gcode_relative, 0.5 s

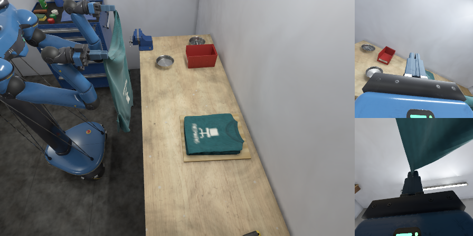R 571 -232 1429, 100 -3 -4, 3 100 0, 2. L 587 187 1432, 100 -2 -4, -1 -94 34, 2. Base. Camera 770 -1011 1991, 10 57 -81, 99 -14 3

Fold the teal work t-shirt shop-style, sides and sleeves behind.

T1 G91 G1 X0.0 Y0.0 Z0.0 A0.0 B0.0 C0.0 S3.0
T2 G91 G1 X0.0 Y0.0 Z0.0 A0.0 B0.0 C0.0 S0.0
